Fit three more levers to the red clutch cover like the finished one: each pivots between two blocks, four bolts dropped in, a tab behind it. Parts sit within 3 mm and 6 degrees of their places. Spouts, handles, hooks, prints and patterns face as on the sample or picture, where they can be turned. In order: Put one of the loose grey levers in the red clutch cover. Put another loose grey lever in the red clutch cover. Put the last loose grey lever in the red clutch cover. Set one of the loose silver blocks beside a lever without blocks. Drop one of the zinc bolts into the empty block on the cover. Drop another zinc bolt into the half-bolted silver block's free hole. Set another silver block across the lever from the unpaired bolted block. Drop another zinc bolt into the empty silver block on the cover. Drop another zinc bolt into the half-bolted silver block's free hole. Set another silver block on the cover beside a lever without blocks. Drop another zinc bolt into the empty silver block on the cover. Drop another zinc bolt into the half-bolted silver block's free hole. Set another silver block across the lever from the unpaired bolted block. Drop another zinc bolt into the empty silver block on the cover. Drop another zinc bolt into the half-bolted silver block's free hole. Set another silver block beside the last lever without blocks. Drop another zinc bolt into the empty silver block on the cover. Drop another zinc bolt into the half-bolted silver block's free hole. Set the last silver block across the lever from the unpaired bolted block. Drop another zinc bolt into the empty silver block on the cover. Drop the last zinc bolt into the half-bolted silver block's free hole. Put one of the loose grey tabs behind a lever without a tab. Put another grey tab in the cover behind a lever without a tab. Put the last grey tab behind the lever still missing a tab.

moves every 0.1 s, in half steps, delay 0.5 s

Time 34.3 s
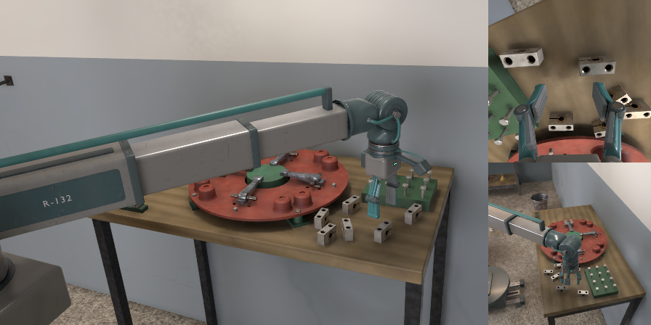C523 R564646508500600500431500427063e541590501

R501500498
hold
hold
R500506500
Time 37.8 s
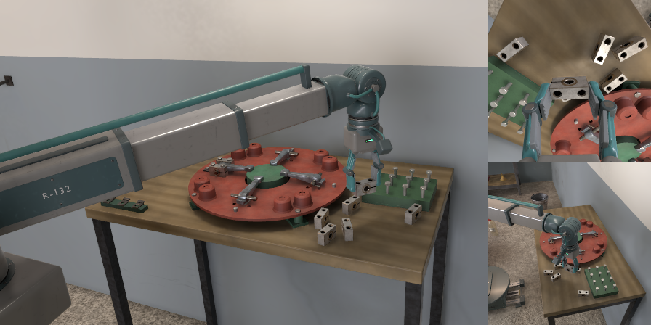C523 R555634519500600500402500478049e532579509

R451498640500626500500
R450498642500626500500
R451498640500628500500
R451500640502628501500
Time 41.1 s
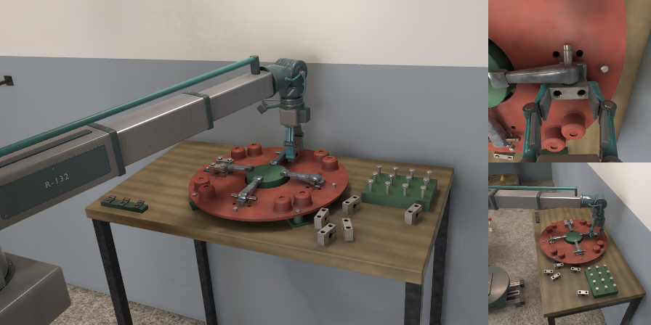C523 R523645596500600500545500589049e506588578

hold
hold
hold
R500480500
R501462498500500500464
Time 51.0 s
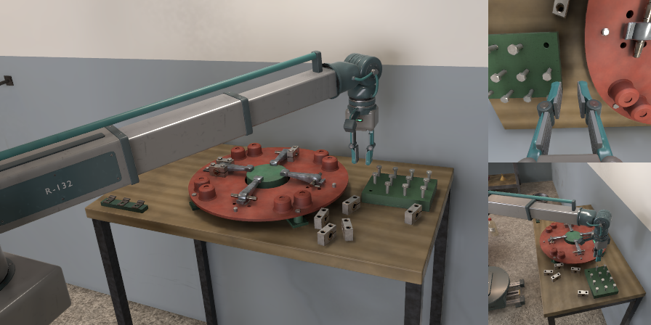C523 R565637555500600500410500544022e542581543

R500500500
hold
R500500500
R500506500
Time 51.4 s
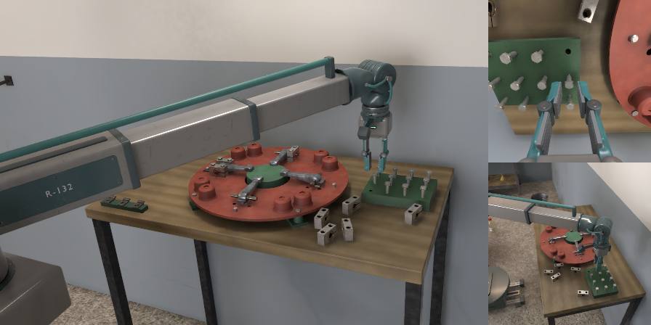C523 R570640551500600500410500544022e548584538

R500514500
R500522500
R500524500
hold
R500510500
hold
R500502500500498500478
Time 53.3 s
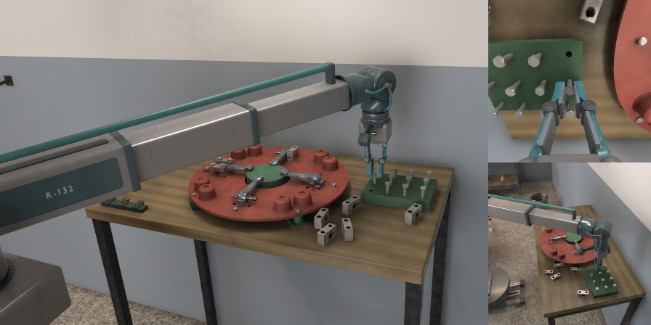C523 R570644551500600500410500543012e548588538

R425434577
R400462604
R384482622
R378494630
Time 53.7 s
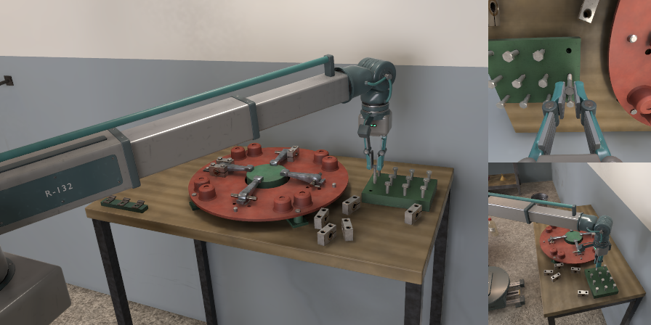C523 R570637551501600500410501543012e548583538

R374498633
R374500633
R375500631
R387500619
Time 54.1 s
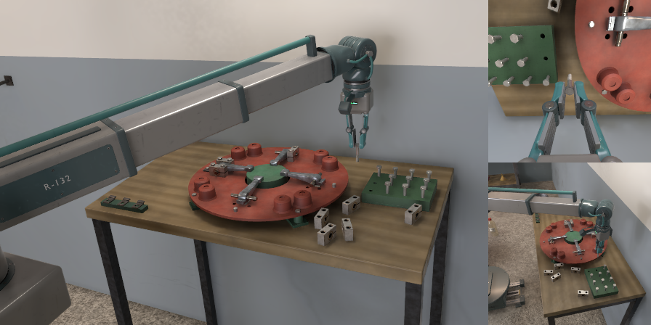C523 R559627562501600500410501543012e540573547

R400502604
R430508573
R459516543
R482516519
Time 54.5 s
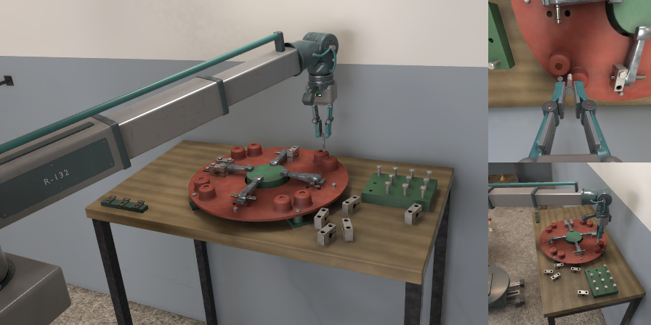C523 R540626583501600500410501543012e522572564

hold
hold
hold
hold
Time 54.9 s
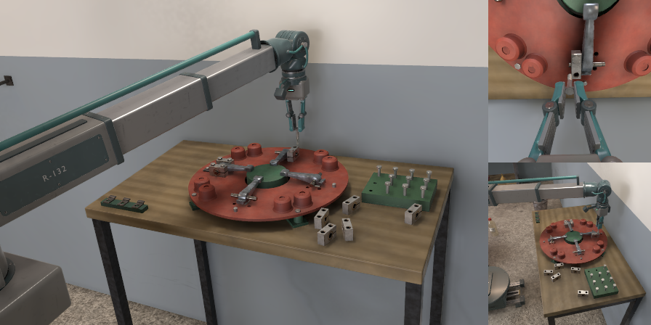C523 R525627598501600500410501543012e508572579

R500506500
R500510500
R500518500
R500522500
R500530500
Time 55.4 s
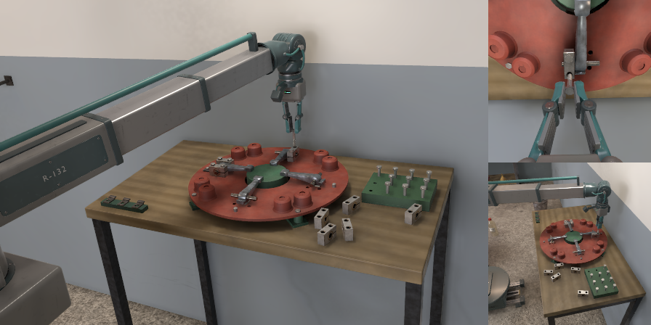C523 R524629599500600500410500543012e506574581

R500534500
R500540500
R500540500
R500536500
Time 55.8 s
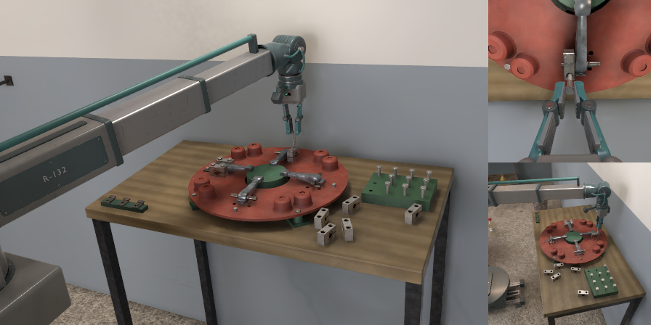C523 R524630599500600500410500543012e506575581

R500528500
hold
R500508500
hold
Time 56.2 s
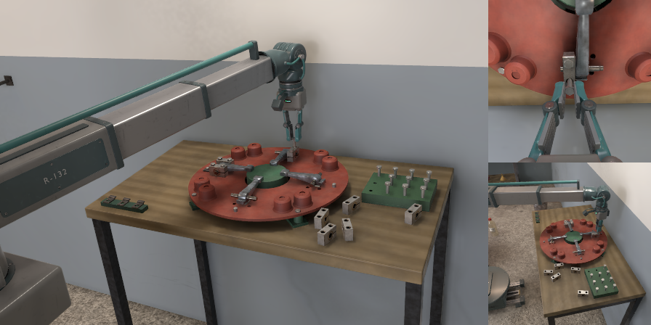C523 R524636599500600500410500543012e506580581

hold
hold
R500500500500500500510
hold
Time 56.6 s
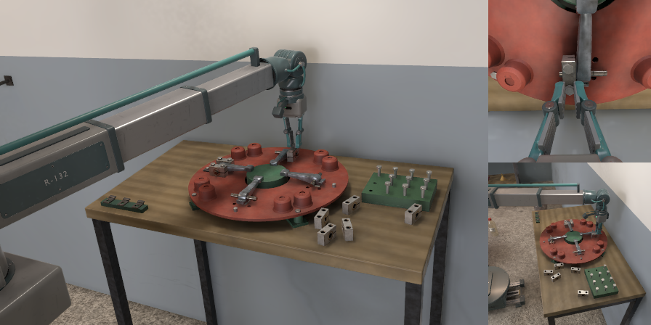C523 R524640599500600500410500543012e506584581

hold
hold
hold
hold
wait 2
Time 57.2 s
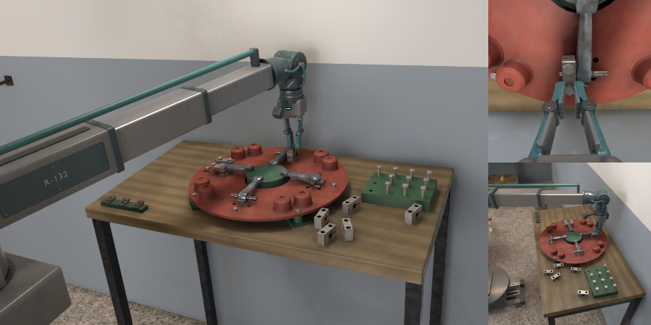C523 R524640599500600500410500543012e506584581

R503486499
R507476492500498500533
R524476467500488500500
R544484437500476500500
R569494401500460500500
R586498377500448500500
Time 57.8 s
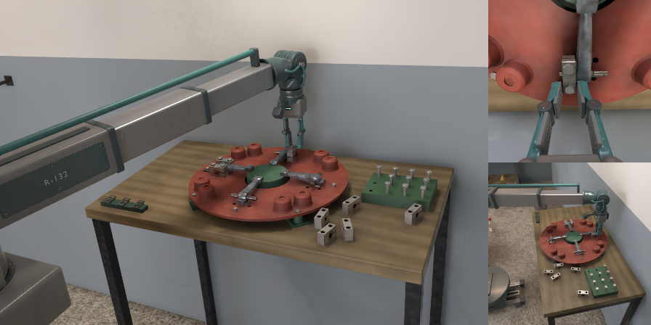C523 R524640599500600500410500543022e506584581

R598500360500440500500
R601500355500436500500
R605500353500436500500
R605500353500434500500
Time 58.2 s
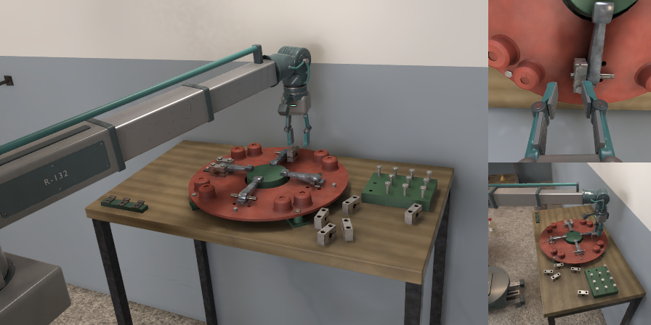C523 R528637594500600500407500537040e508582578

R606500351500434500500
R603500352498434499500
R603500352498434499500
R603500352498434499500
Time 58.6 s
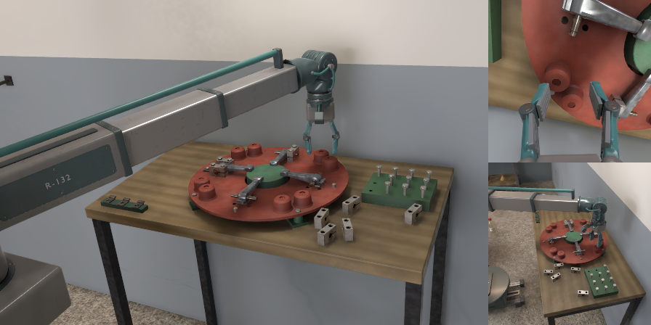C523 R542637574500600500400500507055e521581560

R606500351498434499500
R605506353500434500500
R597524362500440500500
R586544377500448500500
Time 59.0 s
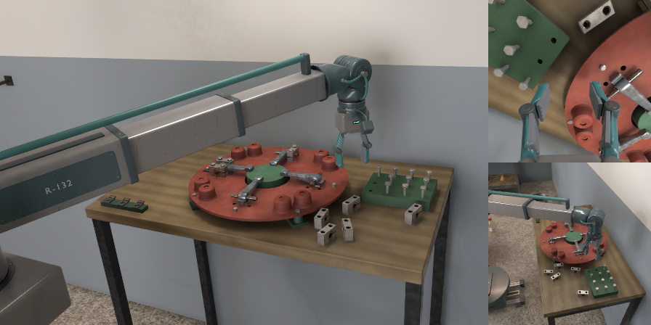C523 R558637551500600501404500473055e535581540

R561554411498464499500
R539552444498478499500
R519538472
hold
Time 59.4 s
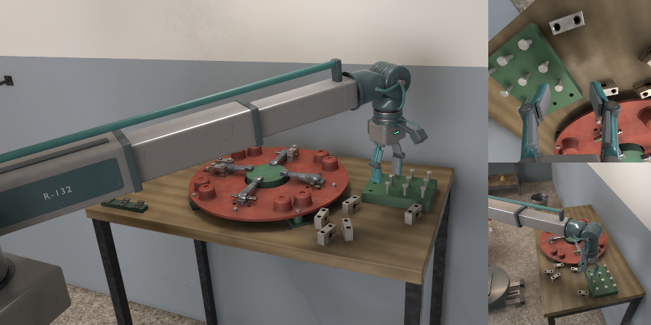C523 R574637528500600500419500441055e550581520

R502508497500498500500
hold
R500500500
hold
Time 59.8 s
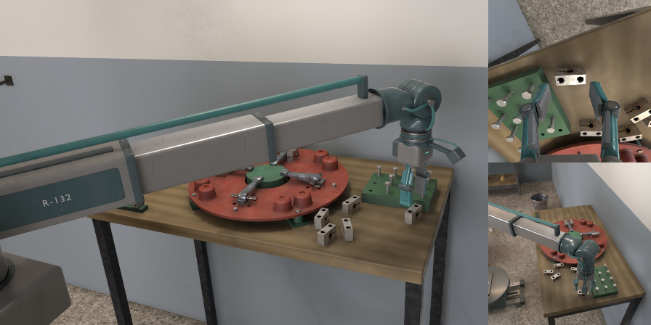C523 R584645514500600500432500427055e560587506

hold
R500506500
R500512500
R500524500
R500534500
R500536500
R500530500
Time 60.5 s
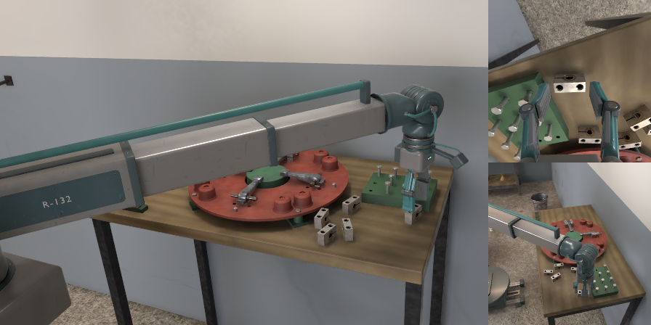C523 R584646513500600500433500426055e561590505

R500518500
hold
R500504500
R500502500500500500483
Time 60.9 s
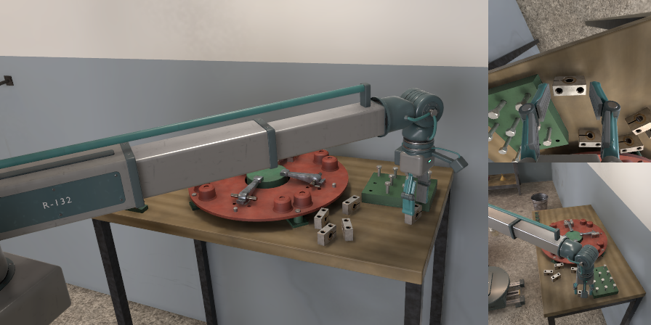C523 R584649513500600500433500426055e561592505

hold
hold
hold
hold
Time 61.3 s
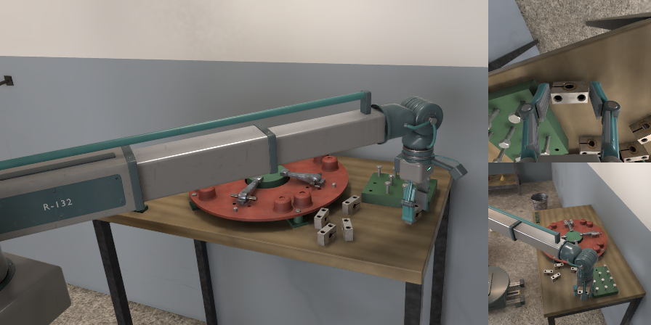C523 R584653513500600500433500426055e561596505

hold
hold
hold
R500478500
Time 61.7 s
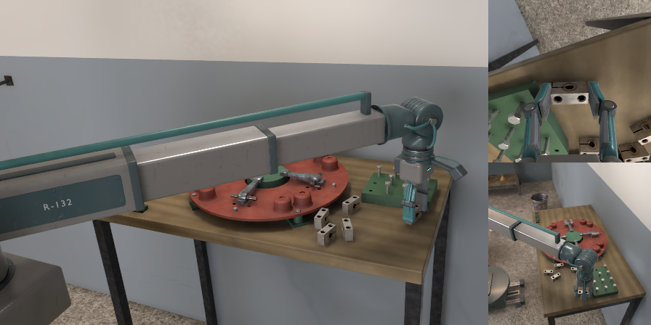C523 R584653513500600500433500426049e561596505

R499456502
R491422511500508500500
R479400525500520500500
R453402553500546500500
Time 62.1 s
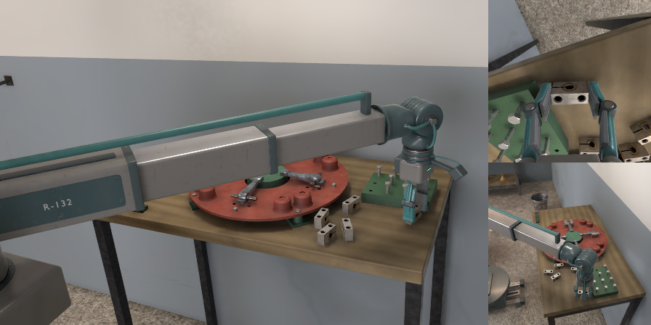C523 R584653513500600500433500426049e561596505

R426418584500572500500
R404448609500596500500
R392472622500610500500
R387488631500618500500
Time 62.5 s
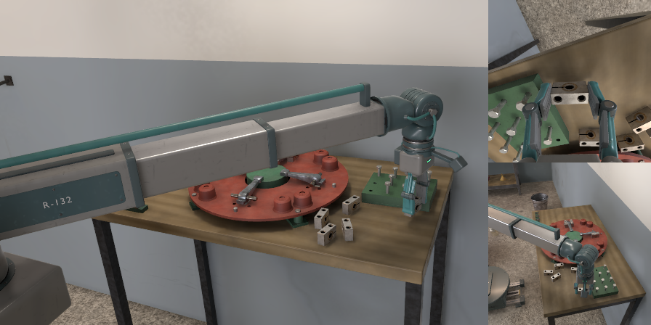C523 R584646514500600500432500427049e561591505

R385496634500622500500
R385498634500626500500
R383500633500626500500
R383498633502626501500
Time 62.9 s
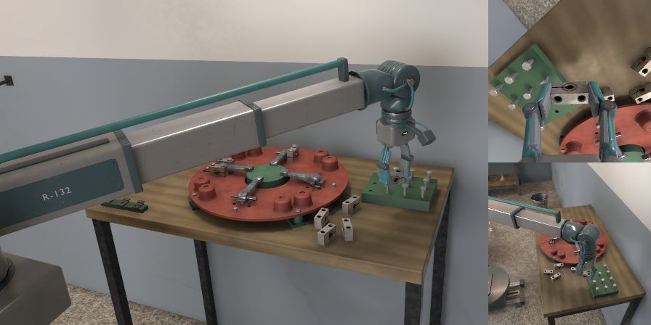C523 R573634526500600500410500457049e552580514

R383498633502626501500
R383498633502626501500
R383500633502626501500
R383500633500626500500
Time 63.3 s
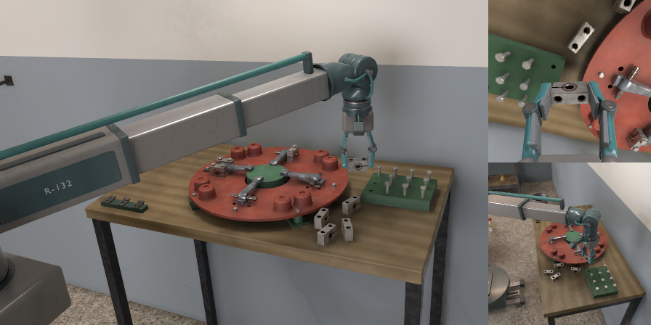C523 R556634547500600499402500519049e536579532

R383498633500626500500
R383498633500626500500
R387500631502622501500
R395506620502610501500
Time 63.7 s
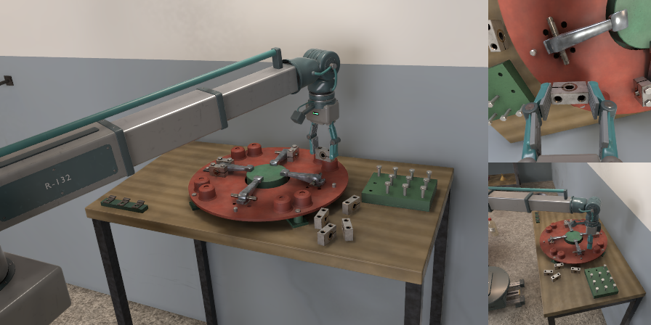C523 R538634567500600500435500576049e520579550

R410516603502592501500
R437528572500564500500
R461534542
R483528518500518500500
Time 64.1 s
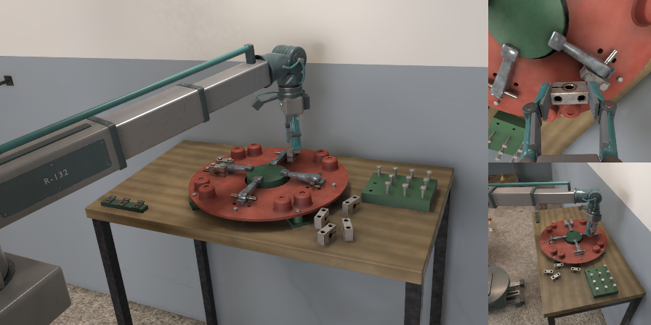C523 R520634588500600499495501600049e504579568

hold
hold
hold
R500500500
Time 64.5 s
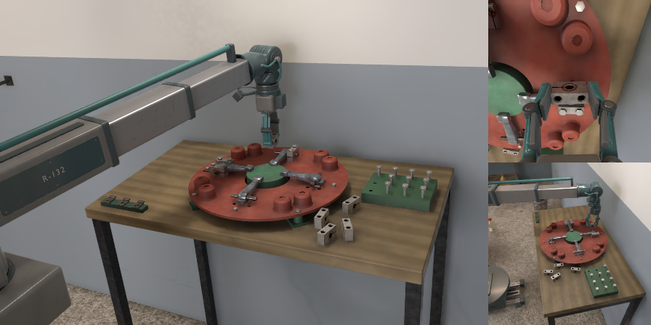C523 R507636603500600500540500591049e491580583

hold
R500500500
R500506500
R502514501
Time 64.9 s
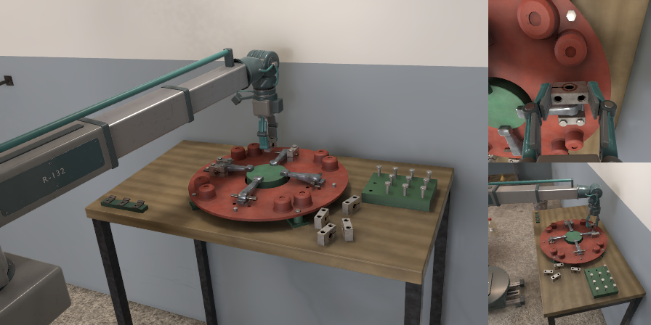C523 R505639604500600500545500589049e490584585

R502526501
R502532501
R503528499
R505518496
R513508494
R520502489
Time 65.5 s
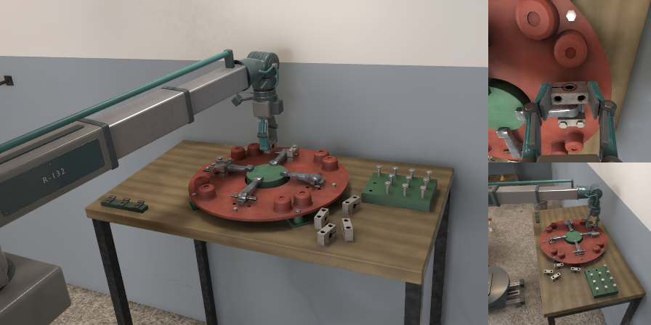C523 R505641604500600500545500589049e490584585

R527500486
R530500485
R527500486
R520500489
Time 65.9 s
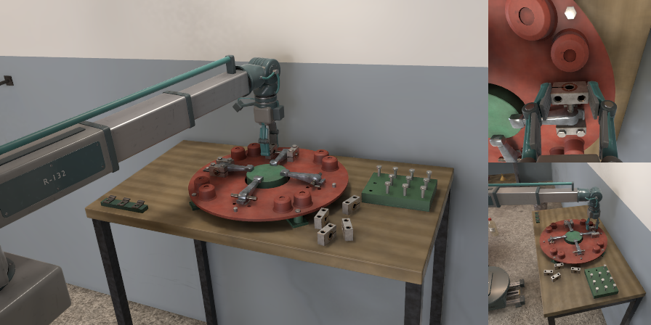C523 R506645604500600500545500589049e490588585

R513500494
hold
hold
hold
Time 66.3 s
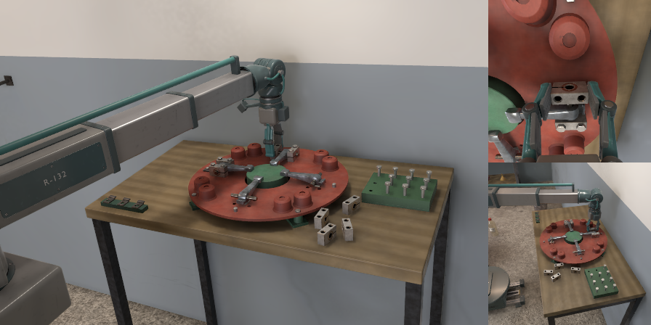C523 R510645602500600500545500589049e493589583

R500500500500500500510
hold
hold
hold
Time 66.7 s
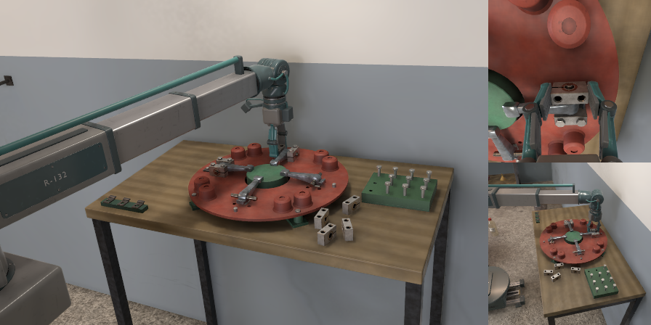C523 R512645601500600500545500589049e495589582

hold
hold
R500478500
R504460498500498500464
R518450489500496500500
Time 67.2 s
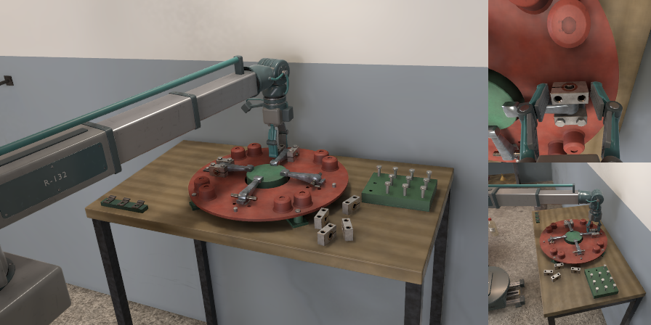C523 R512645601500600500545500589059e495589582

R538456474500492500500
R576470449500484500500
R611484428500474500500
R638494411500466500500
R650498402500462500500
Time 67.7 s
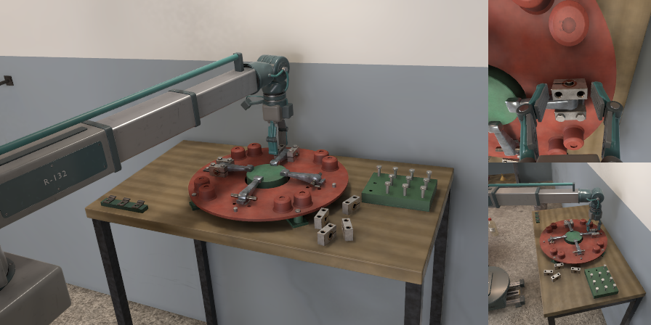C523 R512641601500600500545500589059e496586582

R655500398500462500500
R657500397500462500500
R657500397500460500500
R656500399500460500500
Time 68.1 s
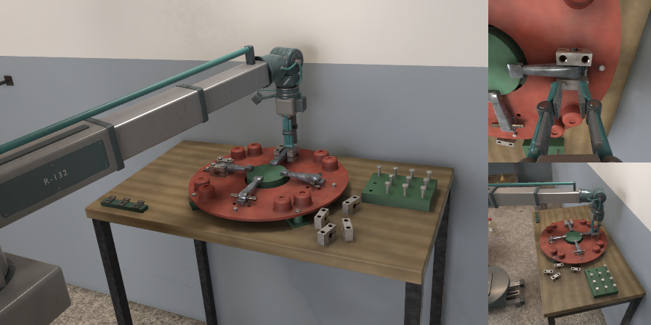C523 R524637594500600500536500593023e504581577

R646502405498464499500
R631504414498470499500
R597514436499478497500
R561522459501486498500
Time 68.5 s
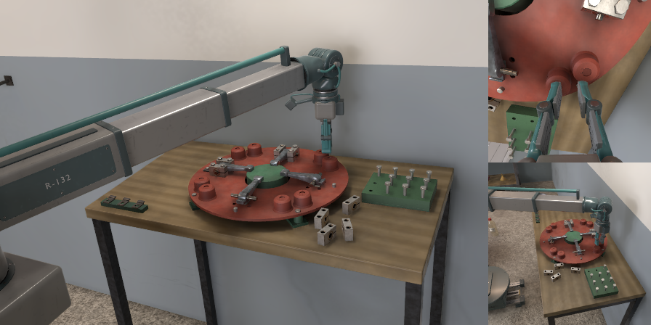C523 R547637578500600500517500599023e525581564

R530522480
hold
hold
hold
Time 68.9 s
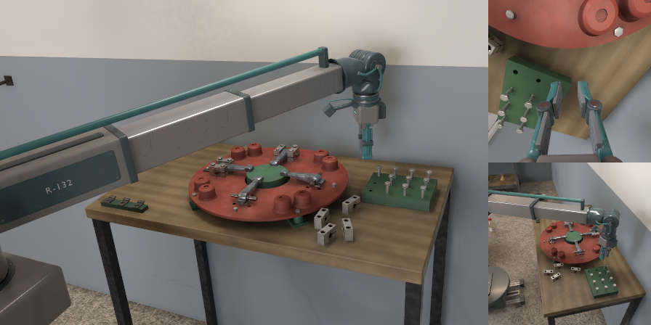C523 R569637564499600500498500600023e546581552

hold
R500508500
R500514500
R500522500
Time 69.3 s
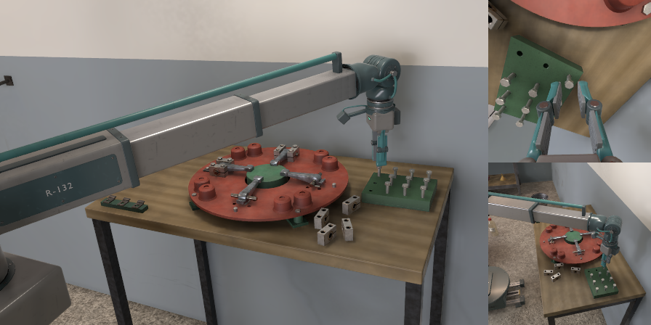C523 R575640560500600500494500600023e553584547

R500522500
R500518500
hold
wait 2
R498500499500500500477
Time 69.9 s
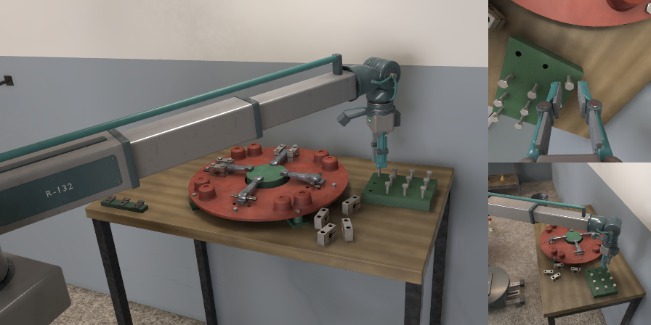C523 R575642560500600500494500600023e553586547

hold
hold
R500500500
hold
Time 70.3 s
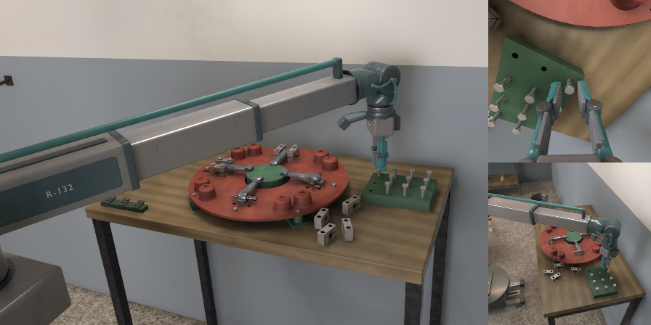C523 R575644560500600500494500600023e553588547

hold
hold
hold
R500480500
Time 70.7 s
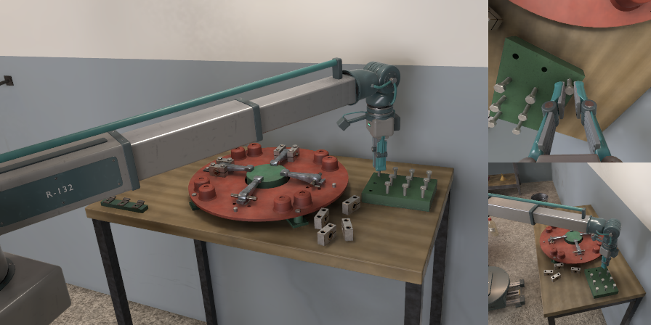C523 R575644560500600500494500600012e553588547

R499458502
R494428503500498500500
R483408509500492500500
R454412527500480500500
R423430545499466502500
